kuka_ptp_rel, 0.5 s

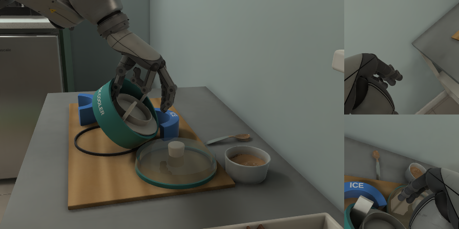R joints 120 56 -115 104 86 -62 93, 711 -190 881, -8 6 -99, 92 -37 -10, 95, tips 9 -10 132, 25 98 137, 7 103 135, -11 46 60. L joints 59 98 -32 129 87 -78 52, 539 389 957, 0 0 -100, -100 0 0, 104, tips 9 10 133, 25 -112 135, 6 -113 135, -11 -113 131. Torso joints 460. Base. Camera 696 -894 1118, 11 93 -36, 99 -11 2

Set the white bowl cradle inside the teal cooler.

R: PTP_REL {A1 0.24, A2 0.95, A3 -1.23, A4 7.60, A5 -8.71, A6 -1.21, A7 10.00}
R: GRIP(75.3)
L: PTP_REL {A1 0.06, A2 -0.20, A3 -0.08, A4 -0.12, A5 -0.10, A6 -0.13, A7 -0.02}
